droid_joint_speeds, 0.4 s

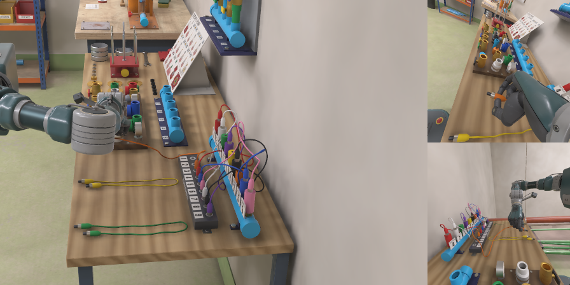R joints 93 39 -104 125 82 -37 23, 367 71 108, -19 14 -97, 37 93 6, 2, tips 18 34 106, 19 58 108, 6 45 63, -10 43 56, -22 42 51. Torso joints 646. Base. Camera 369 -1564 915, 18 88 -44, 98 -18 5

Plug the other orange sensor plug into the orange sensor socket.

[0.37, 0.23, 0.12, -0.06, 0.21, -0.20, -0.59, 1.00, -0.001, -0.006, 0.004, -0.002, 0.005, 0.004, 0.000, 0.000, 0.000, 0.000, 0.000, 0.000, 0.000, 0.000, 0.000, 0.001, 0.000, 0.000, 0.000]
